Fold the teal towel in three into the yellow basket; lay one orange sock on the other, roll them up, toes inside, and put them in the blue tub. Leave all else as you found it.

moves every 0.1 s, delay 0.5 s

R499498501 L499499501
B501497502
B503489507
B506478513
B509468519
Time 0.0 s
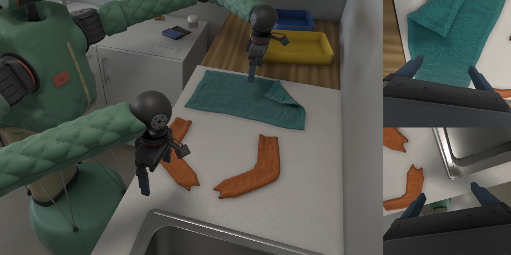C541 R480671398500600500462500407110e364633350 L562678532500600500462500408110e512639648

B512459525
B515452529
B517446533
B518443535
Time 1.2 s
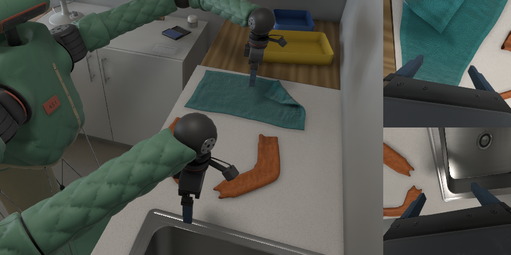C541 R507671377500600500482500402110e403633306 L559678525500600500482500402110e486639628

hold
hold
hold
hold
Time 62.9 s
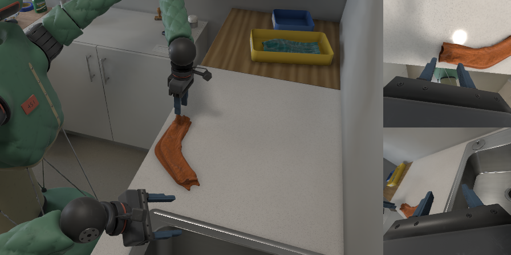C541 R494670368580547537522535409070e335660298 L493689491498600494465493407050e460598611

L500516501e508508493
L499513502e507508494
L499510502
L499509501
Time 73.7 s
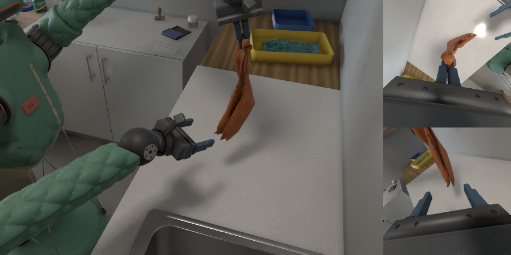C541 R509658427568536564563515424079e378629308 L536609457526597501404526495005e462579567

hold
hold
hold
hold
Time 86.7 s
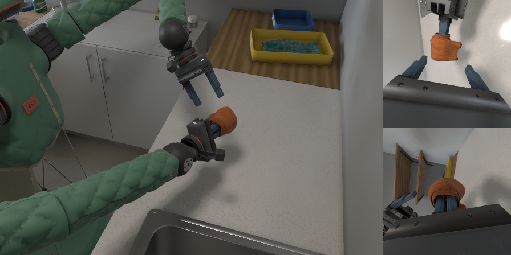C541 R527666447562511578527590466003e404623321 L517653459543581460435558548093e469606603

L507499495507501510500e510509463
R497497504 Le506507481
L499498502500500500500
hold
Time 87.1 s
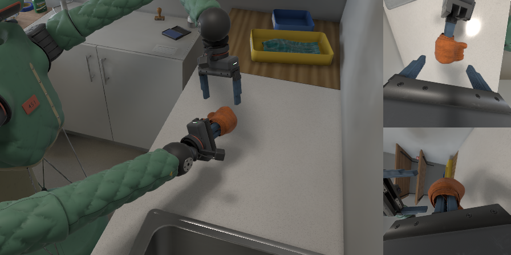C541 R527666446562511578527590466003e405623321 L526652452505598481422516561100e477608578

hold
hold
hold
L500499501
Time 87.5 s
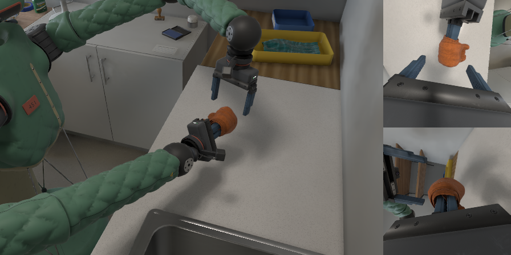C541 R527666447562511578527590466003e404622321 L529653450491599490422500563100e479609571

hold
hold
hold
hold
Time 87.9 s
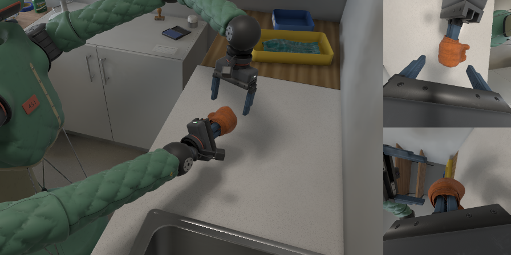C541 R527666446562511578527590466003e404622321 L529653450492599489422500563100e479609570

hold
L499508501
L499517502
L499522502e506514496
L499523502e506513495
L499524501e507516495
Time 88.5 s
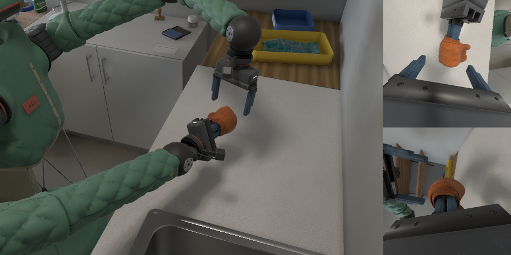C541 R527666447562511578527590466003e404622321 L530653450492599489422500563100e479609570

L499524501e507517495
L499521501e506516495
L499517501e505514496
L499509501
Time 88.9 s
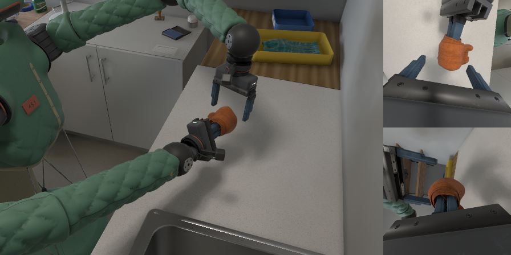C541 R527666447562511578527590466003e405622321 L530662450492599489422500563100e481613571

hold
hold
L498498501500500500460
L499499501500500500460
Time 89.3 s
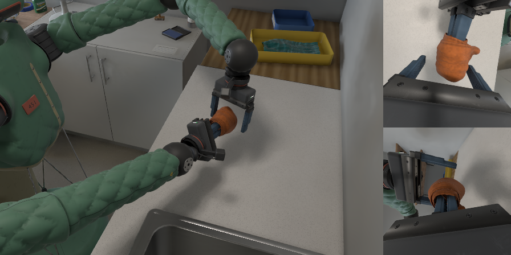C541 R527666447562511578527590466003e404623321 L530671450492599489422500563100e482617572

L499499501500500500460
L499499502500500500460
L499498502500500500460
L499498501500500500490
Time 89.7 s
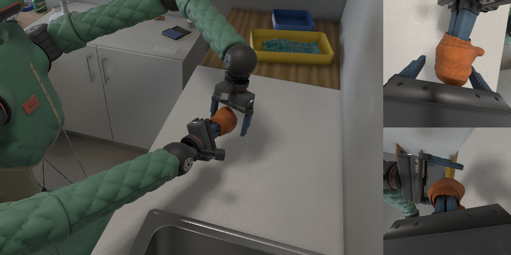C541 R527666447562511578527590466003e404622321 L530673450492599489422500563087e482617572

L499498500499500500490
L499498500499500500490
L499498501500500500490
L499498500500499500493
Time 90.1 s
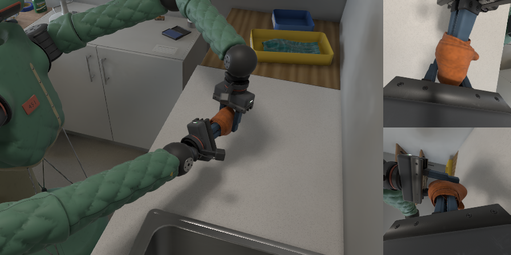C541 R527666446562511578527590466003e404623321 L530673450492599490422500563020e482617572

L498498500500499500491
L499498500500500500494
L499498500500500500493
L499498500499500500493
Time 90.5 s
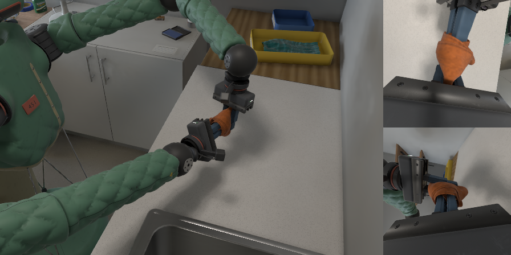C541 R527666446562511577527590466003e404623321 L530673450491599489422500563017e482618572

hold
hold
hold
hold
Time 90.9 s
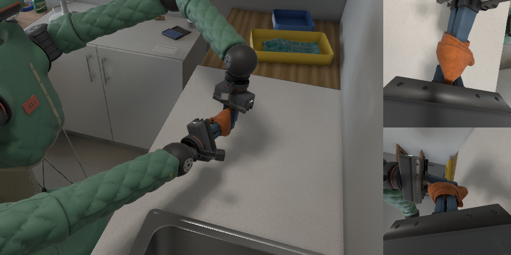C541 R527666446562511577527590466003e404623320 L530673450491599490422499563012e482618572

hold
R497499504500500500510
R497499503
R497499503
R496499501
R493498497
R490497493
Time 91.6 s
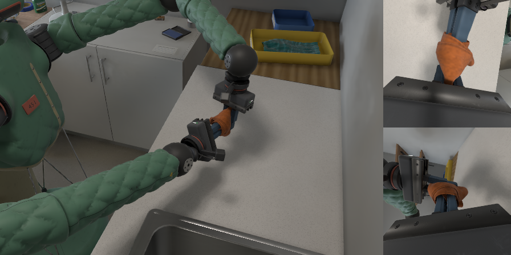C541 R527666446562511577527590466003e404623320 L530673450491599489422500563012e482618572

R488497490
R487496489501501500500
R487496488e489508492
R488497488500501500497e489512491
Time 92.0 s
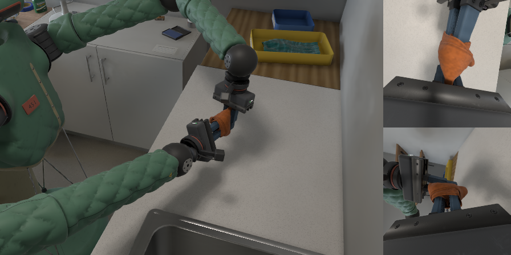C541 R526666445562511577527590466012e403623320 L530673450491599489422500563011e482618572

R489497489500501500500e490508493
R488497488500502500500e489503494
R484496484501503499500e483505492
R481495479501504499500e477510489
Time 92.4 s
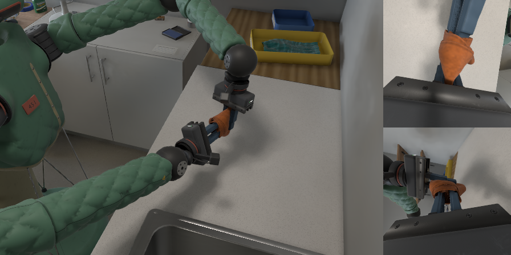C541 R521665440563510577527590466013e396625315 L530673450491599489422500563011e482618572

R481496479501504500500e476511489
R483496482501503500503e480510491
R490498491e491504496
R497498500500501500500e503499501
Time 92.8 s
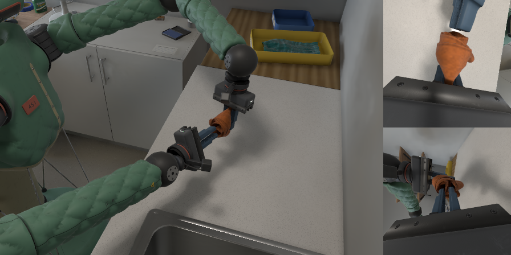C541 R517664434565510576526590466010e387630310 L530673450491599489422500563011e482618572

Re508497503
hold
hold
hold
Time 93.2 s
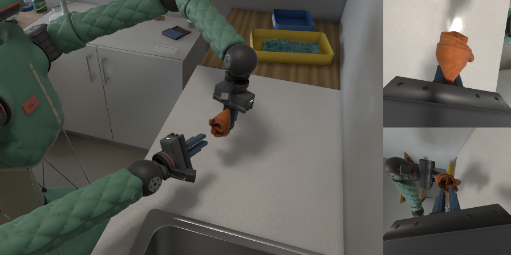C541 R510663425568508573525591466013e376635306 L529673450491599489422500563011e482618572

R498499503
hold
hold
hold
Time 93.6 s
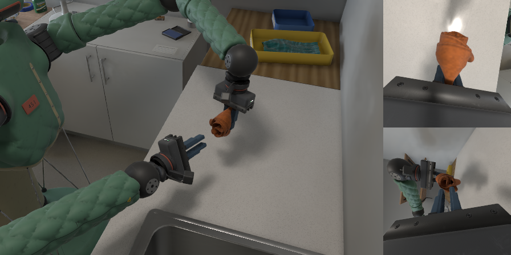C541 R510663425569509572524591466013e376636306 L530673450491599489422500563011e482618572

hold
hold
R499498504
hold
hold
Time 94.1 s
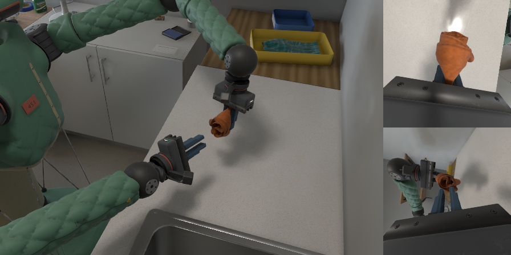C541 R510663425569509572525591466013e376636306 L530673450491599489422500563011e482618572

hold
R498499504
hold
hold
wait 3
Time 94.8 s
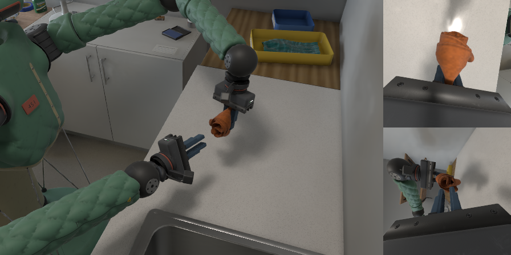C541 R510663425569509572525591466013e377636306 L530673450491599489422500563011e482618572

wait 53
R499499503500500500540 L502499514500498498500
R499499503500500500540 L505500528500495497500e497501518
R498498504500500500540 L508500545500492495500e494500531
R498498504500500500540 L510500555501491494500e491500539
R498499504500500500533 L512500563501490493500e488500545
L513501565501489493500e486501545
